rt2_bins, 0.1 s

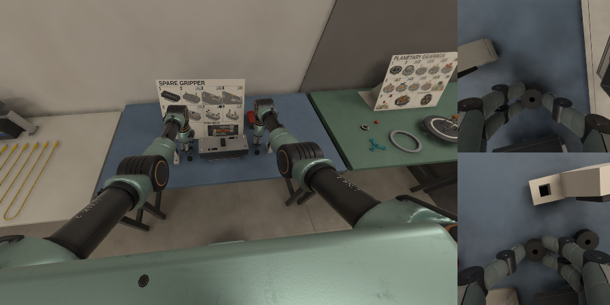R 638 -203 823, 0 0 -100, -99 17 0, 18, tips 0 -18 146, 12 17 147, -12 17 147. L 633 145 824, 0 -1 -100, 93 -36 0, 19, tips 0 18 145, 12 -18 146, -12 -18 146. Base. Camera 126 -7 1530, 54 -5 -84, -10 -100 0

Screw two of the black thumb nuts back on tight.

0 128 128 141 128 128 128 255 128 133 125 128 124 126 128 124 126 128 128 141 128 128 128 255 128 124 125 128 132 126 128 132 126 128 128 128
